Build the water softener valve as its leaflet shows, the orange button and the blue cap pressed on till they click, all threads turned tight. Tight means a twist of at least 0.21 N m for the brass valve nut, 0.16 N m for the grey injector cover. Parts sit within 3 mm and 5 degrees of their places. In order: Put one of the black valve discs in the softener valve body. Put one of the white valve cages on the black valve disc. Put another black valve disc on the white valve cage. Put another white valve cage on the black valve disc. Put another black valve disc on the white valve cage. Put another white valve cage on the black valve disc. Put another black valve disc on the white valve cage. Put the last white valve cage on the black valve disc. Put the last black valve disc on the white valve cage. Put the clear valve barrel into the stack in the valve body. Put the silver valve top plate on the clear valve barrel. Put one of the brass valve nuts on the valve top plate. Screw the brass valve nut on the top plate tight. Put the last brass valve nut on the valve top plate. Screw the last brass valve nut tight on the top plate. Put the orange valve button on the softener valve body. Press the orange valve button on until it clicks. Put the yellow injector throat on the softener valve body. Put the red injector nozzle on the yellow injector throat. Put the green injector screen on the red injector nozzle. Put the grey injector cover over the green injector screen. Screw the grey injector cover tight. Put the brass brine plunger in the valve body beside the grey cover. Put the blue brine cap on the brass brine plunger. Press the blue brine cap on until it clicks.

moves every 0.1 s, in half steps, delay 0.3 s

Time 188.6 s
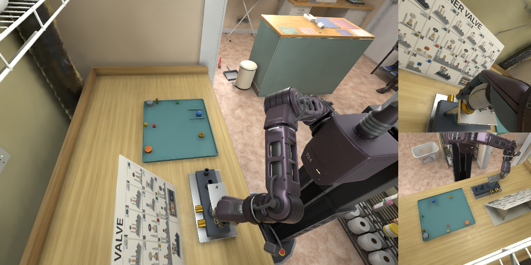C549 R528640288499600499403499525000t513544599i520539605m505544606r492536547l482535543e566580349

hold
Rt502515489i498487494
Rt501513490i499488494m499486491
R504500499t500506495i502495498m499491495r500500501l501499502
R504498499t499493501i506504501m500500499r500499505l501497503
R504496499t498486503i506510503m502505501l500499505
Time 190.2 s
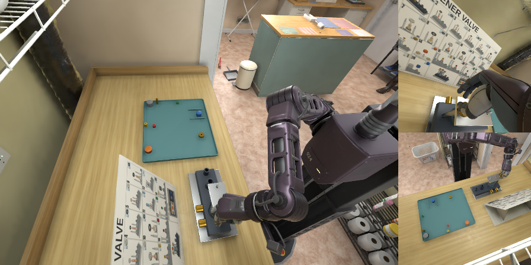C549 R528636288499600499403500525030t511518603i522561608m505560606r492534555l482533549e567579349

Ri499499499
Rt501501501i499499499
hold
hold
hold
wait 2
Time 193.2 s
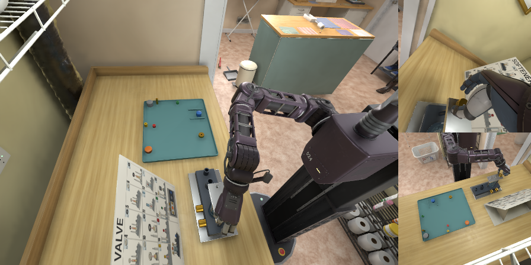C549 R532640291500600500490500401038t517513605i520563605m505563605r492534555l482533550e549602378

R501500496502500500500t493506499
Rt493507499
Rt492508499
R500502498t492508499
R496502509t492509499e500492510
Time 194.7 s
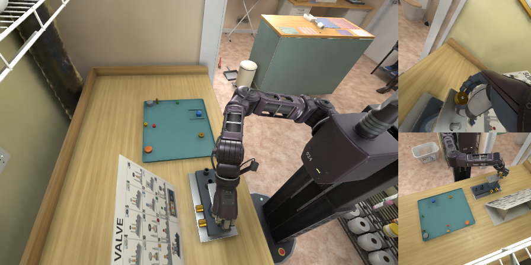C549 R531640294500600500501500400025t511521604i520558605m505559605r492534555l482533550e549604380

Ri499500500m500495500
Rt501506499i499497499m500498499
Rt502519495i499491497m500493497r500500498l500500499
Rt504529489i498485494m499487493l500500498
Rt504530488i498484494m499486493r500500497
R504498499t504530488i498483494m499485493l500500498
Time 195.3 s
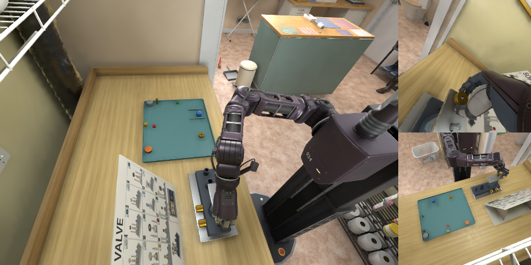C549 R531640294500600500501500400022t512520604i520555605m505554605r492534555l482533550e549604380

Rt504526490i498484495m500487495r500500498l501500498
Rt503520493i498487496m500491496r500500498
Rt503524491i497486495m500490495r500500498l500500498
R504498499500502500500t503525491i497485495m500489495r500500498l500500498
R504498499500510500500r500500498
R504498499500520500500r500500498l500501498
R504498499500526502500r500501498
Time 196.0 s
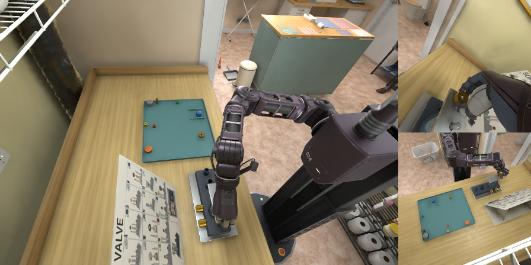C549 R531640294501600500501500400018t512523604i520554605m504553604r492533551l482533546e549604380

R504498499500528500500
R504498499500528500500t507527489i498485494m500487494l500501499
R504498499500528500500t508530487i498484493m500485493r499501499
R504498499500528502500t510530488i498484494
R504498499500528500500
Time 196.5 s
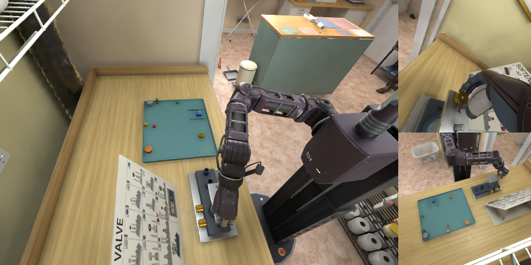C549 R531640294501600500482500402018t508523604i519553605m505554605r492534548l482534543e549600382

R504498499500528500500r500501500
R504498499502528500500t513530487i497486494e507474493
R504498499502528500500
R504498499500528500500
R504498499500522500500t515531486m497484492
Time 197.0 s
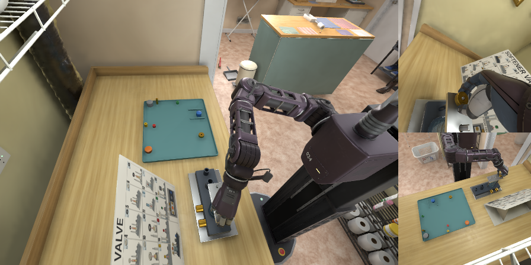C549 R531640294500600499458500409017t506523604i521552605m507554605r491535547l482535543e550595382

R504498499500514502500
R504498497500510502500t516530486i497485494
R504498497500510500500
R504498497500510500500t517531486i496485494
R504498497500510500500
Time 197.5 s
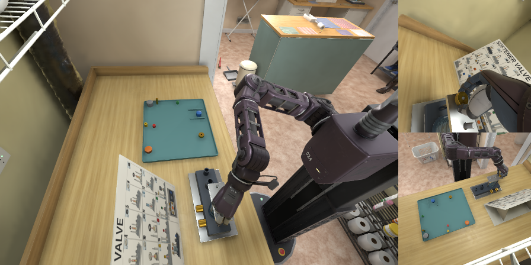C549 R531640294500600500443500418017t506523603i521552605m505554605r492536547l482535543e551592380

R504498497502510500500
R504498497502512500500
R504498497500512500500t517531486m499485493
R504498497500510500500
R504498497500510500500
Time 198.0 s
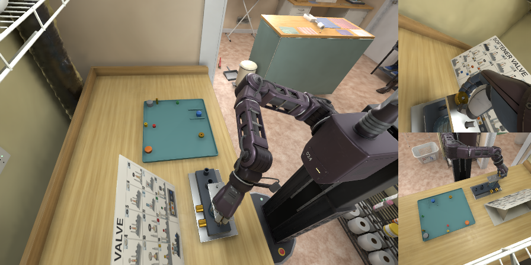C549 R531640294500600500436500423018t508523604i520553605m505554605r492536547l482535543e552591379

R504500497500498500500
Rt518531485i497483493
hold
hold
Rm501487494
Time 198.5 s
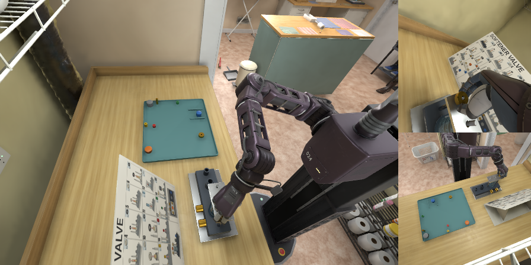C549 R531640294501600499434500425018t509523604i520553605m503553605r492536547l482535543e552591379

Rt510519494i499490497m501493497
Rt501502500i500499500m500499500
R506498497t500498500i500502500m499502500
Rt500496500i500504500m499504500
Rt502492500i500509500m500509500r500500501l500500501
Rt504492500i501509500m501511500l500499503
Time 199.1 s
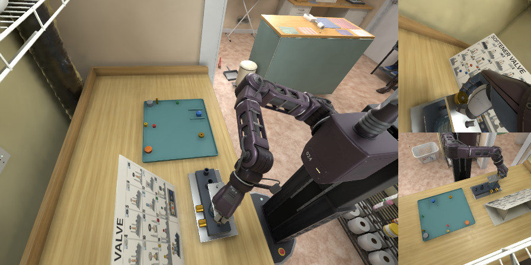C549 R531640294501600499434500425020t509521604i519555605m504554605r492536547l482535543e552591379

Rt503495500i501506500m502507500r500499505
Rt502499500r500499503l501498504
Rt501501500l500500503
R502498500r500500502
R502484500l500500501
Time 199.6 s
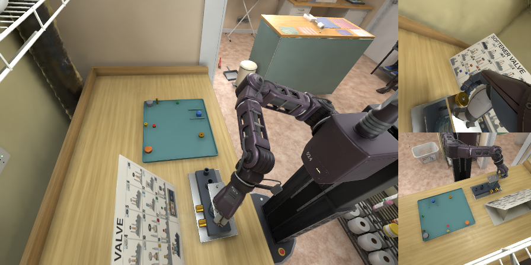C549 R531640294501600500434500425039t512513604i520564605m504565605r492535550l482534545e552591379

R501462504500502500500l500500501
R498452519500506500500t500499500i500501500m501501500r500500502
R492458544500510502500l500500501
R486476572500514502500r500500502
R480494596500516500500e508490582
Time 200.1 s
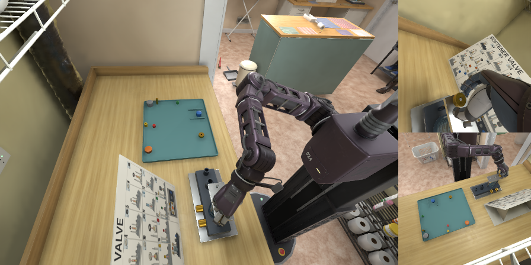C549 R531635294501600499433500426038t512514604i520564605m505565605r492535553l482534548e553588381

R478508608500518500500
R481520612502518500500r500499501
R483528611502518500500
R485532609502516500500l501499501
R484534607502514500500e528522590
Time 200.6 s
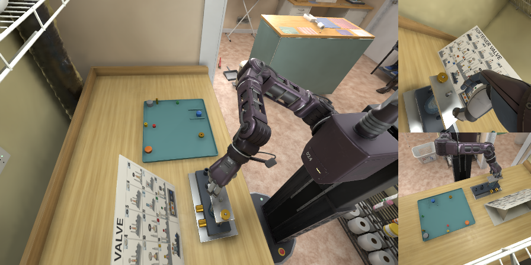C549 R526632317500600499423499436039t512513604i520565605m506565605r492534555l482534549e555587402

R486538605502512500500e533524585
R488540606500512500500e537534584
R490544606500510500500e543538583
R492544604502508500500
R494546603502506500500
